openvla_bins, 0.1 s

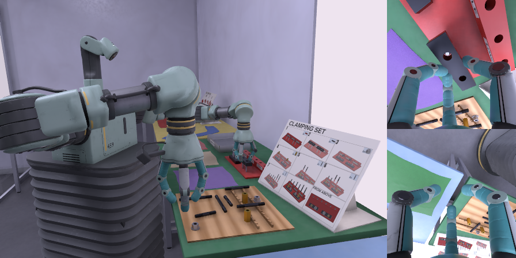R -21 153 623, 3 98 20, -9 -20 98, 40, tips 0 -29 147, 24 14 147, -24 14 147. L 235 146 1343, 3 98 20, 98 -6 17, 20, tips 0 28 146, 6 -12 140, -6 -12 140. Base. Camera 486, -3 -98 -20

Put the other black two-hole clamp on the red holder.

128 128 128 128 128 128 72 128 128 128 128 128 128 128 128 128 129 131 129 128 128 128 10 128 128 128 128 128 128 128 128 128 128 128 128
